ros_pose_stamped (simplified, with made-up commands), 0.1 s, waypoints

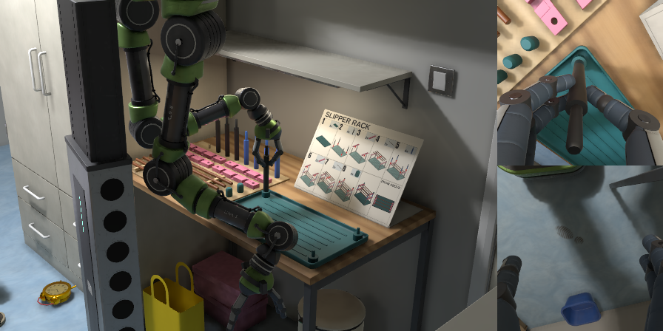R 153 -407 -21, 0 0 -100, 100 0 0, 126, tips 0 -75 146, 12 74 147, -12 74 147. L 494 168 138, 0 1 -100, 87 -50 -1, 8, tips 0 13 145, 12 -14 146, -12 -11 146. Base. Camera -502 -1652 1007, 42 82 -39, 89 -45 0
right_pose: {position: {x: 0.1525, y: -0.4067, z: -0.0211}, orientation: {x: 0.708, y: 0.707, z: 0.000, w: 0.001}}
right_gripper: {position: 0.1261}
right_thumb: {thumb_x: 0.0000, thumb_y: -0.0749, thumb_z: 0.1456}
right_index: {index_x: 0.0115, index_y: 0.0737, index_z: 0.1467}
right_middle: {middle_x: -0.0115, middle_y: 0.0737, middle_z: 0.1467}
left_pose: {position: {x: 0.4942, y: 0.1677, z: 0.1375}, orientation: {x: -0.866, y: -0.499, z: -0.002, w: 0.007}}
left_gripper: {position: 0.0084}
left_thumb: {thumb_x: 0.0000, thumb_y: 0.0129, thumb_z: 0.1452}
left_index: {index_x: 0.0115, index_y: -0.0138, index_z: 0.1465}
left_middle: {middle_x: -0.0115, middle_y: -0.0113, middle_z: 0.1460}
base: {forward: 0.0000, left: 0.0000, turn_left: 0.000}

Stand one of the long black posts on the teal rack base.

right_pose: {position: {x: 0.1526, y: -0.4068, z: -0.0211}, orientation: {x: 0.707, y: 0.707, z: 0.003, w: 0.001}}
right_index: {index_x: 0.0115, index_y: 0.0736, index_z: 0.1468}
right_middle: {middle_x: -0.0115, middle_y: 0.0736, middle_z: 0.1468}
left_pose: {position: {x: 0.4941, y: 0.1676, z: 0.1366}, orientation: {x: -0.866, y: -0.499, z: -0.002, w: 0.007}}
left_gripper: {position: 0.0000}
left_thumb: {thumb_x: 0.0000, thumb_y: 0.0119, thumb_z: 0.1452}
left_index: {index_x: 0.0115, index_y: -0.0128, index_z: 0.1465}
left_middle: {middle_x: -0.0115, middle_y: -0.0103, middle_z: 0.1459}
base: {forward: 0.0001, left: -0.0002, turn_left: 0.000}
